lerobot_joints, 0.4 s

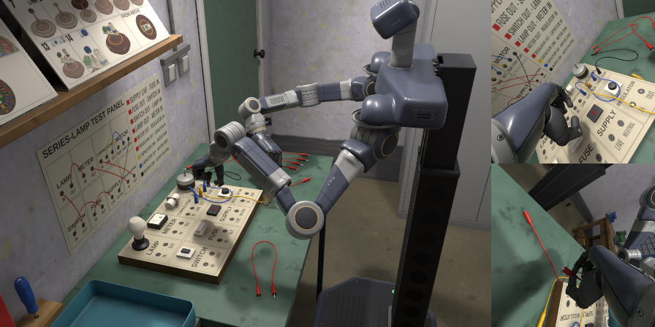R joints 16 74 -79 70 113 -88 -117, 436 41 90, 12 38 -92, -95 31 0, 0, tips 18 37 105, 18 57 108, 6 45 63, -10 41 57, -22 41 51. L joints 52 63 -54 91 61 -85 -4, 554 263 160, 0 0 -100, -91 43 0, 9, tips 18 -30 107, 18 -65 108, 6 -44 74, -10 -40 66, -22 -39 60. Torso joints 576. Base. Camera 80 1294 874, 29 -82 -50, -95 -30 -5
{"right_j1.pos": 15.8, "right_j2.pos": 73.8, "right_j3.pos": -79.1, "right_j4.pos": 70.0, "right_j5.pos": 113.5, "right_j6.pos": -87.7, "right_j7.pos": -117.0, "right_grip.pos": 0, "right_thumb_x.pos": 18.4, "right_thumb_y.pos": 37.1, "right_thumb_z.pos": 105.4, "right_index_x.pos": 18.4, "right_index_y.pos": 57.0, "right_index_z.pos": 107.7, "right_middle_x.pos": 6.0, "right_middle_y.pos": 44.6, "right_middle_z.pos": 63.0, "right_ring_x.pos": -9.7, "right_ring_y.pos": 41.1, "right_ring_z.pos": 56.6, "right_little_x.pos": -21.7, "right_little_y.pos": 41.4, "right_little_z.pos": 51.5, "left_j1.pos": 52.2, "left_j2.pos": 63.2, "left_j3.pos": -54.1, "left_j4.pos": 91.1, "left_j5.pos": 61.1, "left_j6.pos": -85.3, "left_j7.pos": -3.8, "left_grip.pos": 10, "left_thumb_x.pos": 17.7, "left_thumb_y.pos": -29.7, "left_thumb_z.pos": 106.7, "left_index_x.pos": 17.5, "left_index_y.pos": -64.5, "left_index_z.pos": 107.8, "left_middle_x.pos": 6.4, "left_middle_y.pos": -43.6, "left_middle_z.pos": 74.4, "left_ring_x.pos": -10.0, "left_ring_y.pos": -40.2, "left_ring_z.pos": 66.3, "left_little_x.pos": -21.6, "left_little_y.pos": -38.8, "left_little_z.pos": 59.5, "t1.pos": 575.5, "forward.pos": 0.0, "left.pos": 0.0, "turn_left.pos": 0.0}

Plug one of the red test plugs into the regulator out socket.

{"right_j1.pos": 10.8, "right_j2.pos": 66.4, "right_j3.pos": -72.7, "right_j4.pos": 62.3, "right_j5.pos": 112.9, "right_j6.pos": -73.2, "right_j7.pos": -131.8, "right_grip.pos": 0, "right_thumb_x.pos": 21.2, "right_thumb_y.pos": 51.2, "right_thumb_z.pos": 97.4, "right_index_x.pos": 21.9, "right_index_y.pos": 43.0, "right_index_z.pos": 99.4, "right_middle_x.pos": 6.0, "right_middle_y.pos": 44.4, "right_middle_z.pos": 63.2, "right_ring_x.pos": -10.1, "right_ring_y.pos": 43.5, "right_ring_z.pos": 55.2, "right_little_x.pos": -21.5, "right_little_y.pos": 42.0, "right_little_z.pos": 50.8, "left_j1.pos": 52.2, "left_j2.pos": 63.2, "left_j3.pos": -54.1, "left_j4.pos": 91.1, "left_j5.pos": 61.1, "left_j6.pos": -85.3, "left_j7.pos": -3.8, "left_grip.pos": 10, "left_thumb_x.pos": 17.7, "left_thumb_y.pos": -29.7, "left_thumb_z.pos": 106.8, "left_index_x.pos": 17.4, "left_index_y.pos": -64.3, "left_index_z.pos": 107.8, "left_middle_x.pos": 6.3, "left_middle_y.pos": -43.9, "left_middle_z.pos": 75.2, "left_ring_x.pos": -10.1, "left_ring_y.pos": -40.1, "left_ring_z.pos": 66.8, "left_little_x.pos": -21.1, "left_little_y.pos": -39.6, "left_little_z.pos": 58.8, "t1.pos": 575.1, "forward.pos": 0.0, "left.pos": -0.1, "turn_left.pos": 0.0}
